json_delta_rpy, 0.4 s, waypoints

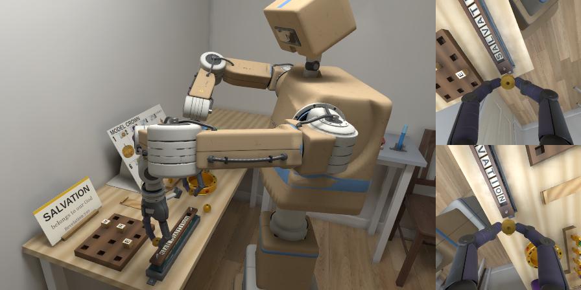R 347 -49 139, 0 0 -100, 79 -62 0, 19, tips 0 -18 145, 0 18 146. L 401 205 136, -1 0 -100, -79 61 1, 19, tips 0 17 145, 0 -18 146. Base. Camera 199 814 725, 7 -91 -42, -99 -9 4

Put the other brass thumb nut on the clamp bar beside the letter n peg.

{"right": {"position": {"x": 0.4, "y": 11.8, "z": -15.8}, "rotation": {"roll": 0.1, "pitch": -0.4, "yaw": 0.5}, "grip": 0.03, "thumb": {"thumb_x": 0.0, "thumb_y": 19.1, "thumb_z": -8.4}, "index": {"index_x": 0.0, "index_y": -28.6, "index_z": -13.6}}, "left": {"position": {"x": 5.6, "y": -7.8, "z": -14.8}, "rotation": {"roll": -0.1, "pitch": -0.4, "yaw": 0.0}, "grip": 0.03, "thumb": {"thumb_x": 0.0, "thumb_y": -19.5, "thumb_z": -8.8}, "index": {"index_x": 0.0, "index_y": 28.7, "index_z": -14.2}}}
